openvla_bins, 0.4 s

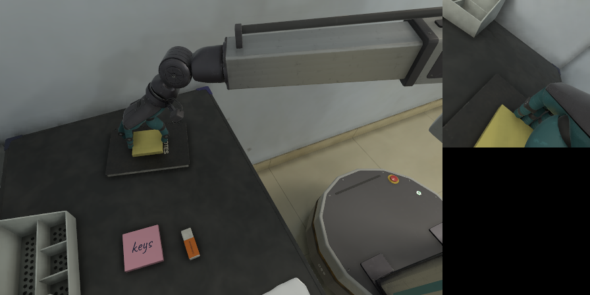R -195 -18 671, 1 60 80, -99 14 -10, 71, tips 15 4 122, 21 90 123, 4 90 123, -12 91 120, -28 85 106. Camera 1299, 0 -60 -80

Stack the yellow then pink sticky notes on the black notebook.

128 131 133 128 128 128 155 128 128 128 128 128 128 128 128 128 128 128 128 128 128 128
